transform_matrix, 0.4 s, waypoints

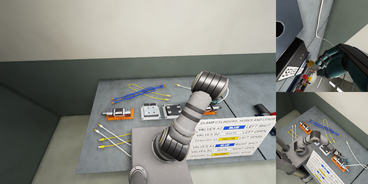R 318 -442 948, -45 -80 -40, 87 -50 1, 4, tips 4 30 104, 20 47 104, 4 47 107. Base. Camera 11 156 1543, 59 -3 -81, -6 -100 0
matrix: 0.207 0.867 -0.453 0.318 0.337 -0.498 -0.799 -0.442 -0.918 0.013 -0.395 0.948; gripper: 0.004; thumb: 0.004 0.030 0.104; index: 0.020 0.047 0.104; middle: 0.004 0.047 0.107
base: 0.000 0.000 0.000

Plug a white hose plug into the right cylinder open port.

matrix: 0.204 0.867 -0.455 0.315 0.351 -0.498 -0.793 -0.442 -0.914 0.002 -0.406 0.935; gripper: 0.000; thumb: 0.015 0.053 0.096; index: 0.018 0.041 0.102; middle: 0.004 0.033 0.100
